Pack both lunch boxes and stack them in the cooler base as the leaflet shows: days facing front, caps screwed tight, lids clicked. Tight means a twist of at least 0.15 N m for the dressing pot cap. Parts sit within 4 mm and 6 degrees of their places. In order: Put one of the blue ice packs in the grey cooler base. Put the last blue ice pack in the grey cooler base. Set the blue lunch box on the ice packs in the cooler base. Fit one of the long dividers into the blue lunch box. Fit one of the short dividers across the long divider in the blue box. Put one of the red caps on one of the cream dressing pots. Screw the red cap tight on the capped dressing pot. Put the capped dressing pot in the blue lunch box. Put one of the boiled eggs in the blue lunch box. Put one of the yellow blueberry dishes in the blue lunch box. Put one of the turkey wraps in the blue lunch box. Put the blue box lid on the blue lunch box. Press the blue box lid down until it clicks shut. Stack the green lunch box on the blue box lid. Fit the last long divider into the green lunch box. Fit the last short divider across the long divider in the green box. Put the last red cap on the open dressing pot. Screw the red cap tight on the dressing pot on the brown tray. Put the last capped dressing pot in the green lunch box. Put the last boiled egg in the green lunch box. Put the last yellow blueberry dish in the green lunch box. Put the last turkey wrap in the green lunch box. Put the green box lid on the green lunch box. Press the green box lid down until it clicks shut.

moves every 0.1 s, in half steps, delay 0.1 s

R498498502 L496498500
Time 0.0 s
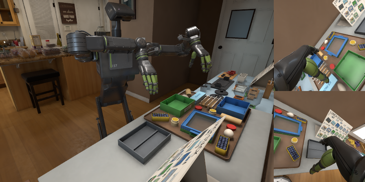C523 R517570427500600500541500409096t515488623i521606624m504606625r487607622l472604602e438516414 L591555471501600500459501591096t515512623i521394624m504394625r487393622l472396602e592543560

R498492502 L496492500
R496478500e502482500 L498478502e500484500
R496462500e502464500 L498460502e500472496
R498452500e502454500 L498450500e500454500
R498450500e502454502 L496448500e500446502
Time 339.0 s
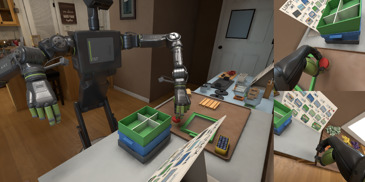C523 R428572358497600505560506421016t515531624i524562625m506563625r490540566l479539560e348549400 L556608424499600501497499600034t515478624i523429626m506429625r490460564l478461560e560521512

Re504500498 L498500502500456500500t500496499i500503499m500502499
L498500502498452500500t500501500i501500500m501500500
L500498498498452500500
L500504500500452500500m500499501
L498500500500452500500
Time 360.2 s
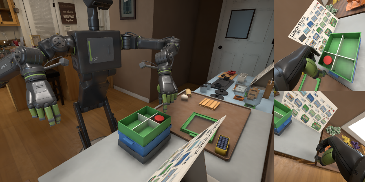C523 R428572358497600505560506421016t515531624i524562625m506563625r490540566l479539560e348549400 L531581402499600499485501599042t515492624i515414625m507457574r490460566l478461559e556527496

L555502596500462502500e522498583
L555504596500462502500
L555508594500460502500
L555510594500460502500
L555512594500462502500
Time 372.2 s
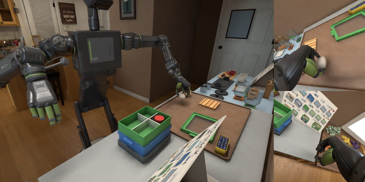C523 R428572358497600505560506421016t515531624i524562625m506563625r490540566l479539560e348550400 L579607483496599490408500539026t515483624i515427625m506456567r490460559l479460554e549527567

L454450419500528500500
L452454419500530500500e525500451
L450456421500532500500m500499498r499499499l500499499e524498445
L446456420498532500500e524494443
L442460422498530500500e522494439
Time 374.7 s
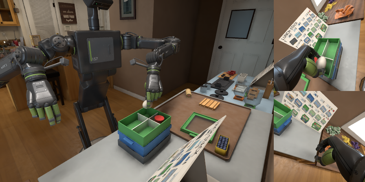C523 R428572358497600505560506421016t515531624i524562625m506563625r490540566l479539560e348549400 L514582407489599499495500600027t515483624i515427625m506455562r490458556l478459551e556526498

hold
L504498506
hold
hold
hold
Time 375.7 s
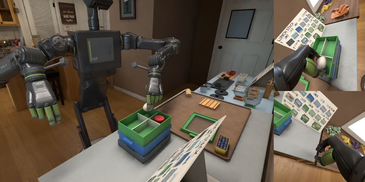C523 R428572358497600505560506421016t515531624i524562625m506563625r490540566l479539560e348549400 L514587407490599500503500600027t515483624i515427625m506455562r490458556l478459551e556528498

L500542502
L500530502
L500516502
hold
hold
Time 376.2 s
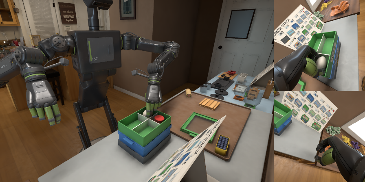C523 R428572358497600505560506421016t515531624i524562625m506563625r490540566l479539560e348549400 L514595406490599499503501600027t516483624i515427625m506455562r490458556l478459551e556534498

hold
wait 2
Lt500492499i501509498
Lt500498500i500503500
Lt500501500i500499500
Lt500502500i500498500
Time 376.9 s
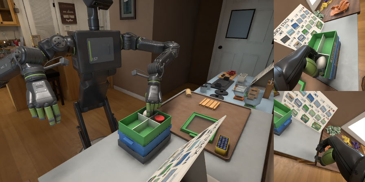C523 R428572358497600505560506421016t515531624i524562625m506563625r490540566l479539560e348549400 L514595407490599500502501600027t516483624i515426625m506455562r490458556l478459551e556534498

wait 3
L500498504t499503500
L500496504
Lt499504500
L502494504
L502488504
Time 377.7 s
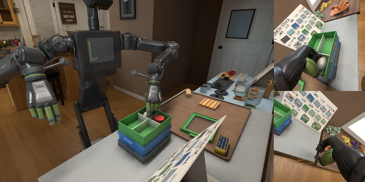C523 R428572358497600505560506421016t515531624i524562625m506563625r490540566l479539560e348549400 L514595407490599500502501600029t516484624i515424625m506455562r490458556l478459551e556534498

L500478502t499503500
L500458502e502474498
L500442502t499498500i500499500m500501503r500501502l500501501e504466502
L500446502t499497500m500502507r500501504l501503503e502472500
L500460502t500497500m500502508l501502505e500480498
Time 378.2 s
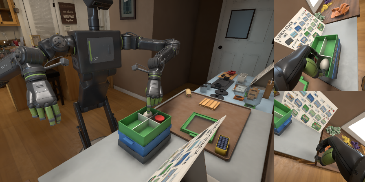C523 R428572358497600505560506421016t515531624i524562625m506563625r490540566l479539560e348549400 L515587407490599499502501600032t515487624i515424625m506455563r490458557l478459552e556529498

L500478502t500498500m500501507r500501506l500501503
Lm500499505l500500502
Lr500500505l500500502
Lr500500502
L500498504m500500501r500500502l501500502 B500501500
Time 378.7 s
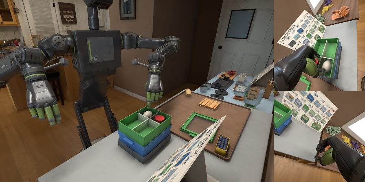C523 R428572358497600505560506421016t515531624i524562625m506563625r490540566l479539560e347549400 L515582407490599499502501600029t515484624i515423625m506456573r490460564l478461557e556526498

B502506503
Ll500500502 B504515508
B507525514
Ll500500501 B509535519
B511544523
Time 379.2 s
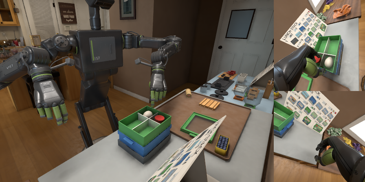C523 R436572360497600505562506422016t515531624i524562625m506563625r490540566l479539560e356549400 L521581411490600499500501600029t515484624i515423625m506456574r490460566l478461559e562526504

B513551527
B514556530
B515561532
B516564534
B516564535
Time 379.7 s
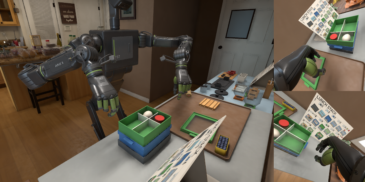C523 R479572374496600504570506429016t515531624i524562625m506563625r490540566l479539560e394549405 L558582433490599498490501599029t515484624i515423625m506456574r490460566l478461560e588526530

B516564534
B515562533
B514558531
B513553529
B512547525
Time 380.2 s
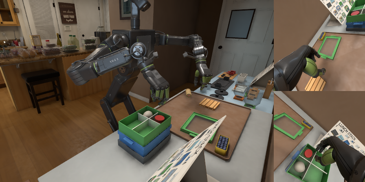C523 R527572396495600504579506439016t515531624i524562625m506563625r490540566l479539560e438549416 L598582465490599497477501597029t515484624i515423625m506456574r490460566l478461560e615526564

B510539521
B508530516
B506520511
B503510505
hold
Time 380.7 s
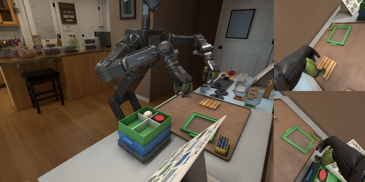C523 R554572412495600503583506445016t515531624i524562625m506563625r490540566l479539560e462549425 L619582486490599496470501595029t515484624i515423625m506456574r490460566l478461560e629526586

hold
hold
hold
hold
hold
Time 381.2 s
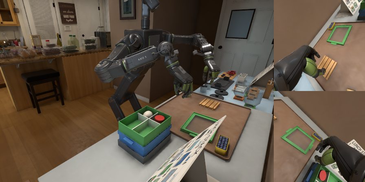C523 R553572411496600504583506445016t515531624i524562625m506563625r490540566l479539560e463549425 L619581486491600496470501595029t515484624i515423625m506456574r490460566l478461560e629526586

hold
hold
hold
R500500500t500498500i500502500m500502500 L500498506
R512508492t500486500i500514500m500514500 L509496524500494500500
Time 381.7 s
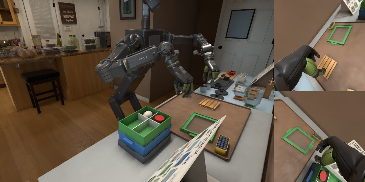C523 R553572411495600503583506445016t515531624i524562625m506563625r490540566l479539560e463549425 L619582486491599496470501595029t515484624i515423625m506456574r490460566l478461560e629526586

R527518483t500478500i500520500m500519500 L521492545502488500500
R537526473498500498500i500518500m500518500 L532488565502482498500
R543532465 L538486581502480498500
R547536459498500498500 L539484589504478498500
R549538457496498496500 L539484589504476498500e486482576
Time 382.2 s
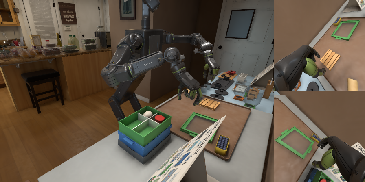C523 R561578405496600503583505445058t515510624i524583625m506583625r490540566l479539560e471554425 L626580499492600496458500591029t515484624i515423625m506456574r490460566l478461560e628525599

R551540455 L542486587504476498500
R551542455 L541486589504478498500
R553542454496500496500 L541486589504478500500
R553540454 L539486589504476500500
R551540455496500496500 L539486589506476498500
